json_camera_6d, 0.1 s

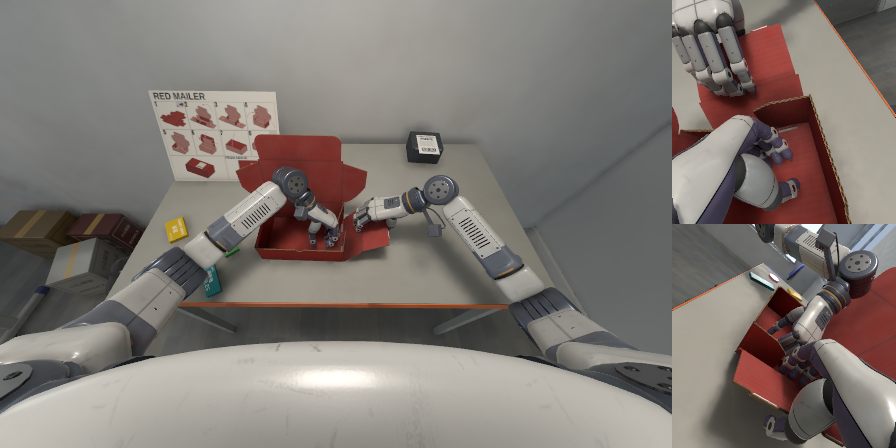R 102 18 665, -23 53 82, -97 -19 -15, 54, tips 15 12 124, 21 81 126, 4 82 126, -13 81 122, -28 83 109. L -45 59 686, -18 80 58, -96 0 -29, 25, tips 15 -28 125, 22 -66 125, 4 -69 126, -13 -67 121, -28 -69 109. Base. Head 0 56. Camera 1406, 0 -56 -83
{"right": {"position": [0.102, 0.018, 0.665], "rotation": [-0.070, 0.827, -0.558, -0.971, -0.185, -0.152], "gripper": 0.054, "thumb": [0.015, 0.012, 0.124], "index": [0.021, 0.081, 0.126], "middle": [0.004, 0.082, 0.126], "ring": [-0.013, 0.081, 0.122], "little": [-0.028, 0.083, 0.109]}, "left": {"position": [-0.045, 0.059, 0.686], "rotation": [0.231, 0.604, -0.763, -0.957, 0.000, -0.290], "gripper": 0.025, "thumb": [0.015, -0.028, 0.125], "index": [0.022, -0.066, 0.125], "middle": [0.004, -0.069, 0.126], "ring": [-0.013, -0.067, 0.121], "little": [-0.028, -0.069, 0.109]}, "base": [0.000, 0.000, 0.000], "head": [-0.001, 0.976]}

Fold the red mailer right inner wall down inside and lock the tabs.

{"right": {"position": [0.100, 0.023, 0.677], "rotation": [-0.070, 0.828, -0.557, -0.995, -0.100, -0.023], "gripper": 0.052, "thumb": [0.015, 0.013, 0.124], "index": [0.021, 0.080, 0.126], "middle": [0.004, 0.081, 0.126], "ring": [-0.013, 0.081, 0.122], "little": [-0.028, 0.083, 0.109]}, "left": {"position": [-0.045, 0.065, 0.693], "rotation": [0.235, 0.579, -0.781, -0.954, -0.015, -0.299], "gripper": 0.027, "thumb": [0.015, -0.027, 0.125], "index": [0.021, -0.067, 0.126], "middle": [0.004, -0.072, 0.127], "ring": [-0.014, -0.090, 0.125], "little": [-0.028, -0.068, 0.109]}, "base": [0.000, 0.000, -0.001], "head": [-0.002, 0.976]}
